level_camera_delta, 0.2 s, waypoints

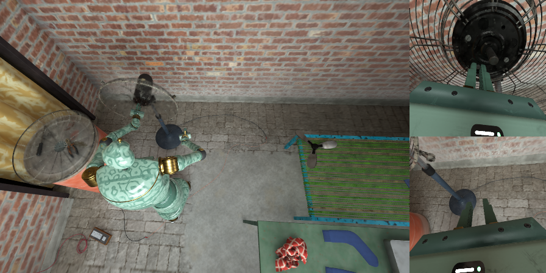R -265 1627 765, -13 67 73, 98 -1 19, 24. L -659 1364 931, 3 0 100, 87 49 -3, 9. Base. Camera 2359, -4 91 40, 100 4 0

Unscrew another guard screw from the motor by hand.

R500500500 L501499499499501444491 B500500500
